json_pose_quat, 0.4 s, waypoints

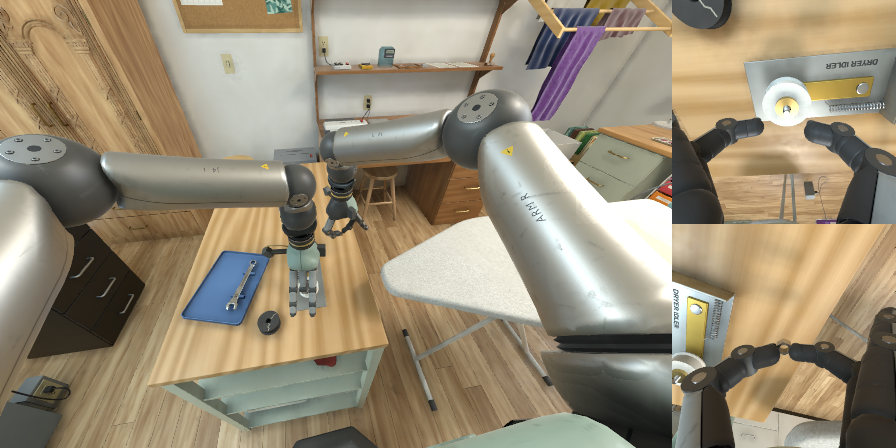R 652 -136 94, 0 0 -100, 41 -91 0, 7, tips 0 -13 129, 23 88 141, 0 12 130, -23 86 142. L 514 -13 78, 0 0 -100, 98 -20 0, 35, tips 0 27 129, 23 -103 129, 0 -25 131, -23 -102 129. Base. Head -11 42. Camera 138 -17 606, 73 -15 -67, -20 -98 0
{"right": {"position": [0.652, -0.136, 0.094], "rotation": [0.002, 0.978, 0.208, -0.002], "gripper": 0.007, "thumb": [0.000, -0.013, 0.129], "index": [0.023, 0.088, 0.141], "middle": [0.000, 0.012, 0.130], "ring": [-0.023, 0.086, 0.142]}, "left": {"position": [0.514, -0.013, 0.078], "rotation": [0.001, -0.774, -0.633, 0.001], "gripper": 0.035, "thumb": [0.000, 0.027, 0.129], "index": [0.023, -0.103, 0.129], "middle": [0.000, -0.025, 0.131], "ring": [-0.023, -0.102, 0.129]}, "base": [0.000, 0.000, 0.000], "head": [-0.198, 0.725]}

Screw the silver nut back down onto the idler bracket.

{"right": {"position": [0.652, -0.137, 0.094], "gripper": 0.000, "thumb": [0.000, -0.010, 0.127], "index": [0.023, 0.090, 0.138], "middle": [0.000, 0.008, 0.128], "ring": [-0.023, 0.091, 0.138]}, "left": {"position": [0.515, -0.010, 0.097], "rotation": [0.002, -0.781, -0.624, 0.001]}}
